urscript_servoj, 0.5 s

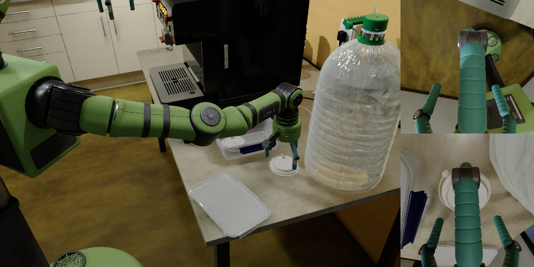R joints 57 50 -34 37 54 -87 -39, 510 -576 38, 4 -3 -100, 26 -97 4, 102. L joints 140 -4 -123 49 -32 102 -136, 477 -7 450, 0 0 -100, 0 -100 0, 102. Torso joints 641. Camera -347 -787 754, 70 42 -58, 48 -87 -6
servoj([0.9887, 0.8756, -0.5883, 0.6413, 0.9377, -1.5125, -0.6761]) # right
rq_move(0) # right
servoj([2.4441, -0.0685, -2.1402, 0.8571, -0.5511, 1.7767, -2.3721]) # left
rq_move(0) # left
set_torso([0.641])

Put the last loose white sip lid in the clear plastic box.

servoj([0.9815, 0.8586, -0.5906, 0.6119, 0.9305, -1.4797, -0.6824]) # right
servoj([2.4431, -0.0693, -2.1404, 0.8554, -0.5511, 1.7779, -2.3726]) # left
